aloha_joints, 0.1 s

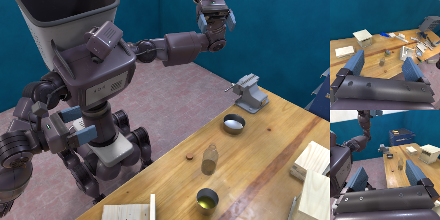R joints 49 55 23 128 -54 67 -23, 509 -224 419, 9 99 -8, 99 -8 6, 94. L joints 57 83 34 127 -86 82 30, 520 315 537, 81 -47 -34, -49 -87 3, 94. Torso joints 140. Camera 1006 -371 895, -55 49 -68, 67 74 0
[0.993, 1.450, 0.596, 2.225, -1.501, 1.426, 0.530, 1.00, 0.854, 0.968, 0.406, 2.234, -0.946, 1.175, -0.400, 1.00, 0.140]

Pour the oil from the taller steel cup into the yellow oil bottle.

[1.106, 1.520, 0.326, 2.184, -1.336, 1.331, 0.555, 1.00, 0.853, 0.968, 0.407, 2.234, -0.945, 1.175, -0.400, 1.00, 0.140]
